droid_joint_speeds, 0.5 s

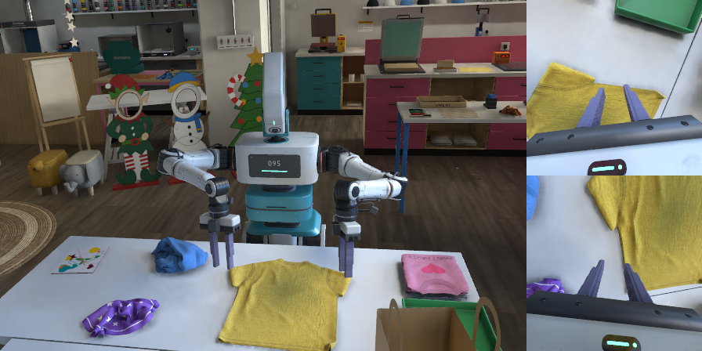R joints 107 25 -103 79 -80 79 72, 571 -115 893, 17 5 -98, 31 94 10, 44. L joints 85 43 -70 83 -102 98 -34, 572 281 892, 17 1 -99, 93 33 16, 42. Torso joints 255. Base. Camera 1919 276 1725, -92 -17 -35, -16 99 -4

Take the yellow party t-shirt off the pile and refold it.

[0.00, 0.11, 0.03, 0.26, 0.04, 0.09, -0.33, 0.66, -0.08, 0.15, 0.05, 0.28, 0.09, 0.12, 0.83, 0.67, 0.000, 0.000, 0.000, 0.000]
